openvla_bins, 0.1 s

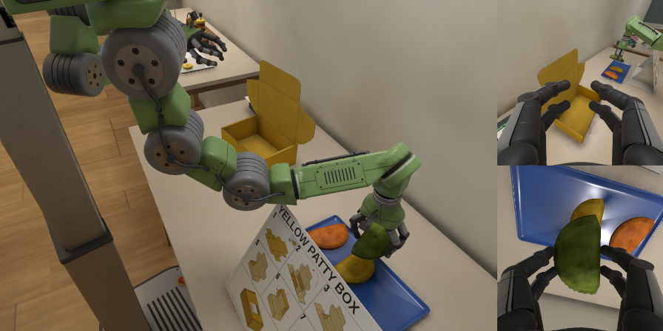R 321 185 848, 9 74 67, -69 -43 57, 67, tips 18 -45 147, 18 38 147, -18 39 147, -18 -44 147. L -103 -373 1130, 84 55 -6, -43 58 -69, 30, tips 18 23 147, 18 -23 146, -18 -23 147, -18 23 147. Base. Camera 1618, 0 -76 -65

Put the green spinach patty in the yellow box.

119 115 137 129 126 126 105 128 128 128 128 128 128 128 128 128 128 128 128 128 128 128 128 128 128 60 128 128 128 128 128 128 128 128 128 128 128 128 128 128 128
